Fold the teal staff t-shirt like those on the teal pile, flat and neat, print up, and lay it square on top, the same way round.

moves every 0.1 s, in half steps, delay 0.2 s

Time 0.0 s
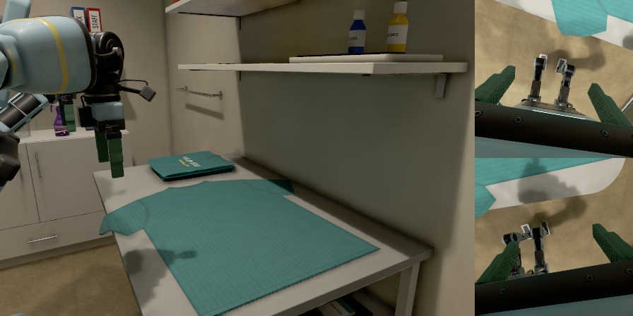C516 R435548408500600499553499415110e409506337 L380543483499600500554500416110e340516542

hold
R504500500501500498500 L503500506
R511500502503498495500 L507502516501500498500
R521502503507498492500 L512504528502500497500
R529502503509498489500 L516506537503500495500
R537502503511496485500 L523508548504500493500
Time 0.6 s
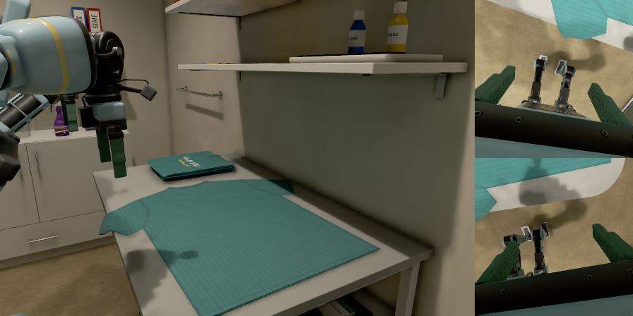C516 R438549408504600502554500416110e409507336 L381543486501600500554500416110e339517543

R546500504513494485500 L526508559505500491500
R553502505514494483500 L529508565506500490500
R553502505516496479500 L531508566508500491500
R552502507516496479500 L530510568508500491500
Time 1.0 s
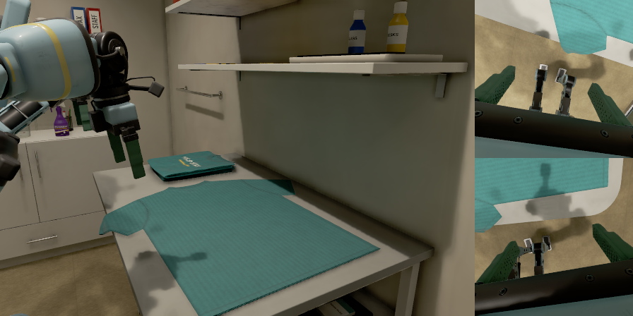C516 R446549409513599510556501417110e410510334 L386545496506600503554499416110e337520547

R553500505516494479500 L530510568506500490500
R553500505515494478500 L532510569506500490500e479514520
R553500505516496479500 L532508569508500491500
R553500505515496481500 L530506568508500491500
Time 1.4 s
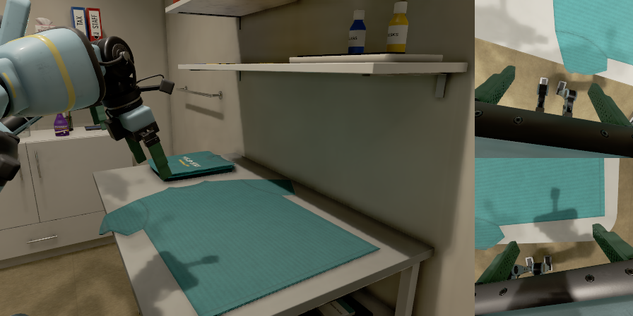C516 R458549410527593523560502420110e412516330 L393547511513599508554500416110e334525552

R553500505515494481500 L530508568506500490500
R552500507515494478500 L530510568506500490500
R553500505515496478500 L530510568506500490500
R551498504516496479500 L531508566506500490500
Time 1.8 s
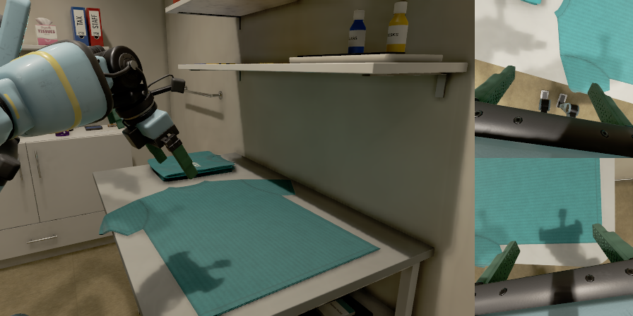C516 R469549411539585535564502423110e413522326 L399549526520597513553500415110e330529556

R551498504515494481500 L530508568508500491500e488510509
R551498504515494481500 L531508566508500491500e489506507
R550498506515496481500 L529508565506500490500
R544498504514496483500 L528506560505500491500
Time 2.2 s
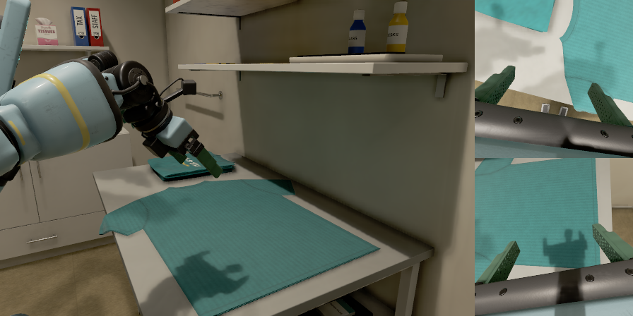C516 R481549412549574546567501426110e415529323 L406551541527595517553500415110e328532558

R537498503512496484500 L524508551504500493500
R530498501510498487500 L518504538504500493500
R521498500508498491500 L511502529503498495500
R511498502 L506502517
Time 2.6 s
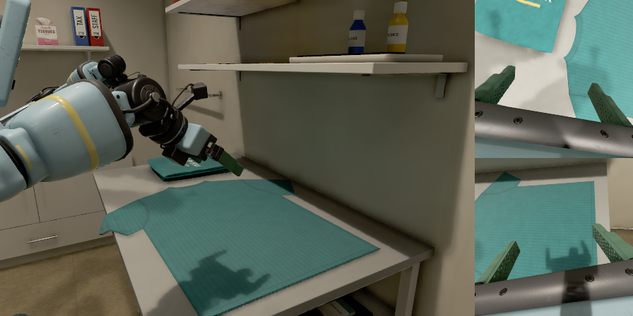C516 R490549413557562554569500428110e417534322 L412553554533592520553500415110e327535560

R504500500 L503502506501500498500
R502500501
hold
R500500500500500500460 L500500500500500500460
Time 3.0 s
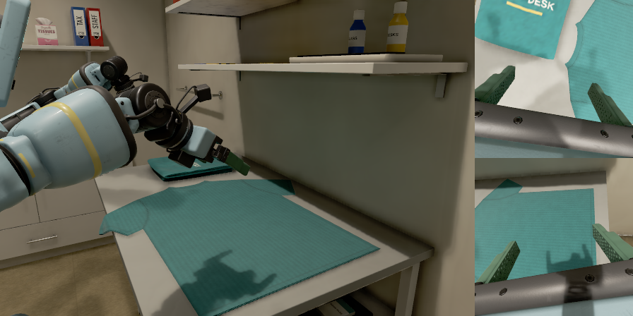C516 R492548413558559556570500428110e417536321 L413553557535591521553500415110e326536560

R499504497500500500460 L500500493500500500460
R498508492500502500460 L498502483500500500460
R495514485499502502460 L496506467501500498460
R493520480498502503464 L493510457502500497466
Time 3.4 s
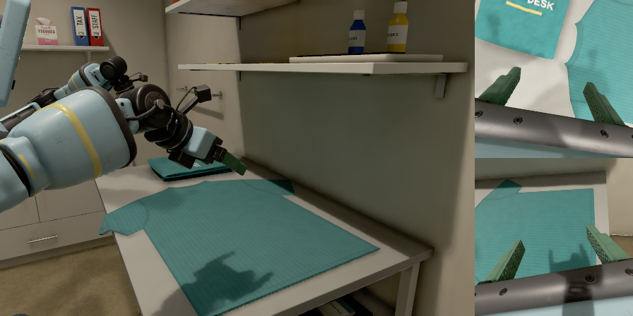C516 R492549413558559556570500428086e417536321 L413553556535591522553500415088e326536560

R493526475498504503500 L491512447502500497500
R494532471498506503500 L492516438502502497500
R491538467495506504500 L491520431503502495500e504498498
R489542466494506506500 L490524425503502495500e505494496
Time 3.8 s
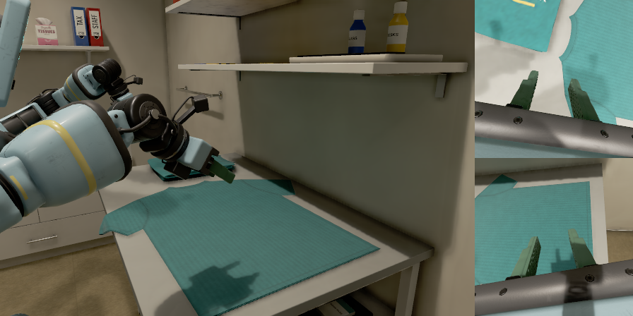C516 R491554408558561554568500426043e416541318 L411556546537590523553500415047e326536561

R489542466496506507500 L490528425503502495500
R491542467497506505500 L491532428503502495500
R492544470495506504500 L491536431503502495500
R491546472494508506500 L492536433503500495500
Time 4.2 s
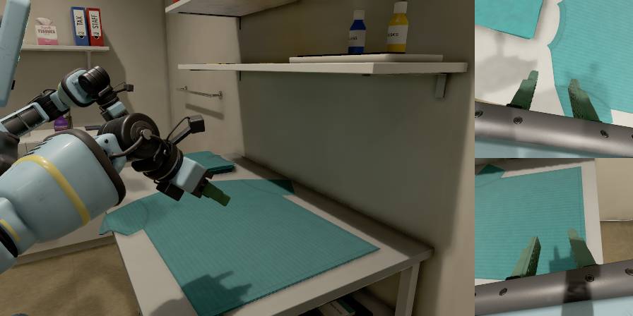C516 R489563400558565549564501423043e415553315 L409561529541588525552500415047e328536560

R492546474494508506500 L493538436503500495500
R491546476497506505500 L495540437503502495500
R491546479497506505500 L495542440503502495500e529502486
R490546481495506504500 L493544443503502495500
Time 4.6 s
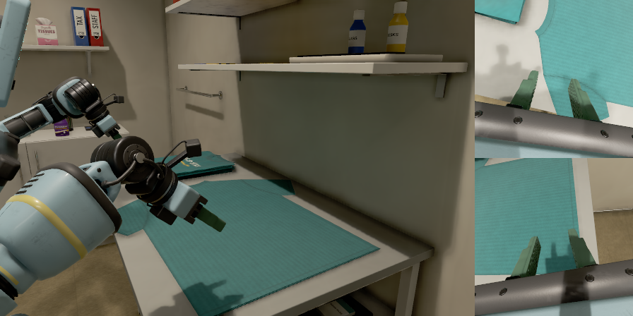C516 R487573394558569544560500420043e414565313 L407569515545585527552500414047e333537558

R491546483494506506500 L496544447503502495500
R492548486496508507500 L498548448503502495500
R493548489497508505500 L498548451503502495500
R492548491495506504500 L497548452503502495500
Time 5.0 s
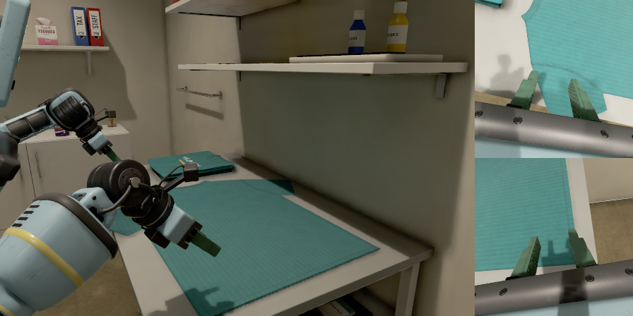C516 R485583390557572539556500417043e412576313 L406579502549582529551500414047e341538554

R491548492496504502500 L497550457503500495500
R491550495498504503500 L498552460503500495500e538518474
R493548496e485522498 L499554462e537518473
R493544496499502502500e489508498 L500556468502500497500e533524475
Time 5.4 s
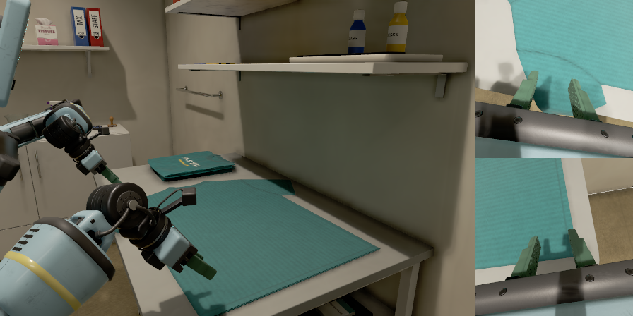C516 R483594388557575535553500415043e409583313 L406590492552580530550500413047e350542548

R495538497499504502500e488518500 L502552473503500495500
R497534498 L500548479
R499526497499502502500 L500536484499502497500
R497522498 L500528488501500498500
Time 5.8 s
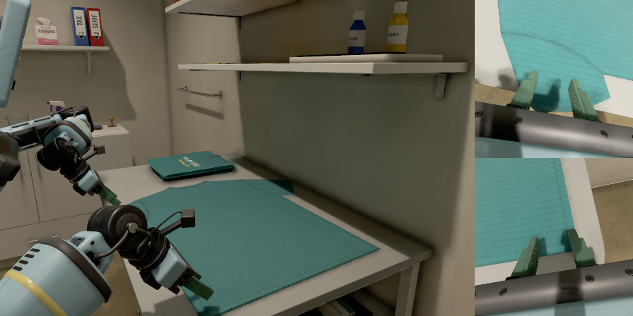C516 R482603388556576533550500414043e406588313 L406601485555577532550500413047e357547542

R498510499 L501516494501500498500
hold
R500502500
hold
